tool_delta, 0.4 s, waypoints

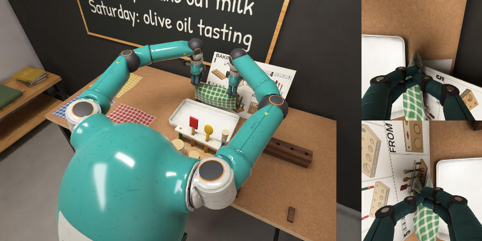R 270 668 859, 14 96 24, -45 28 -85, 0, tips 0 -4 141, 12 8 145, -12 8 145. L 97 668 954, 14 96 24, 45 -28 85, 0, tips 0 -7 141, 12 -15 144, -12 -15 145. Base. Camera 828, 0 71 70, 100 0 0

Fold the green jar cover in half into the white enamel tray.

R500502522501500500500t500519488i500483491m500483491 L500498521499500500500t500483488i500515494m500519492 B500500500
